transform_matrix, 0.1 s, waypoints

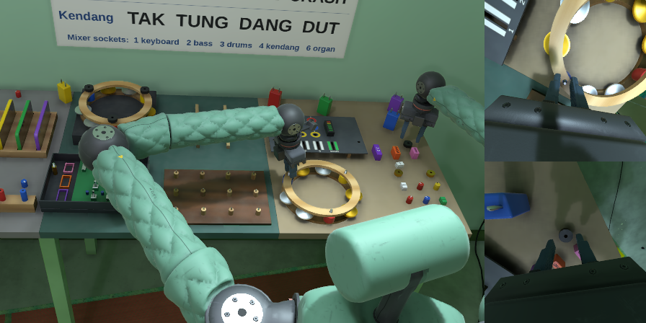R 1004 -261 35, 0 0 -100, -21 -98 0, 41. L 737 138 49, 10 -18 -98, -87 -50 0, 19. Base. Camera -487 271 1166, 74 1 -67, 10 -99 10
right matrix: 0.978 -0.209 0.002 1.004 -0.209 -0.978 0.001 -0.261 0.001 -0.001 -1.000 0.035; gripper: 0.041
left matrix: 0.486 -0.868 0.101 0.737 -0.849 -0.497 -0.180 0.138 0.206 0.002 -0.979 0.049; gripper: 0.019
base: 0.000 0.000 0.000

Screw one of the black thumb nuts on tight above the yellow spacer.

right matrix: 0.931 -0.364 0.000 1.004 -0.364 -0.931 0.000 -0.262 0.000 0.000 -1.000 0.024
left matrix: 0.486 -0.868 0.101 0.737 -0.849 -0.497 -0.180 0.139 0.206 0.002 -0.979 0.050
